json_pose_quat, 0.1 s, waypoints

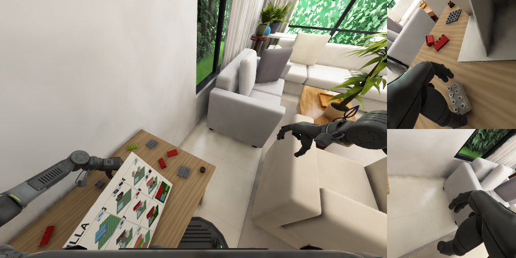R 367 -372 313, 0 0 -100, 97 26 0, 68, tips 15 5 124, 23 89 125, 6 89 125, -10 40 66, -21 39 59. L 373 397 33, 0 0 -100, -39 92 0, 80, tips 15 1 124, 24 -94 126, 6 -94 126, -10 -40 66, -22 -39 59. Base. Head 0 47. Camera 71 0 724, 68 0 -73, 0 -100 0
{"right": {"position": [0.367, -0.372, 0.313], "rotation": [0.002, 0.608, 0.794, -0.001], "gripper": 0.068, "thumb": [0.015, 0.005, 0.124], "index": [0.023, 0.089, 0.125], "middle": [0.006, 0.089, 0.125], "ring": [-0.010, 0.040, 0.066], "little": [-0.021, 0.039, 0.059]}, "left": {"position": [0.373, 0.397, 0.033], "rotation": [0.000, -0.201, 0.980, 0.001], "gripper": 0.080, "thumb": [0.015, 0.001, 0.124], "index": [0.024, -0.094, 0.126], "middle": [0.006, -0.094, 0.126], "ring": [-0.010, -0.040, 0.066], "little": [-0.022, -0.039, 0.059]}, "base": [0.000, 0.000, 0.000], "head": [0.000, 0.820]}

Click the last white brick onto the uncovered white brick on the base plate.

{"right": {"ring": [-0.010, 0.041, 0.065], "little": [-0.021, 0.039, 0.058]}, "left": {"position": [0.373, 0.397, 0.018], "rotation": [0.000, -0.206, 0.979, 0.001], "little": [-0.021, -0.039, 0.059]}, "base": [0.000, 0.000, -0.001], "head": [0.007, 0.817]}
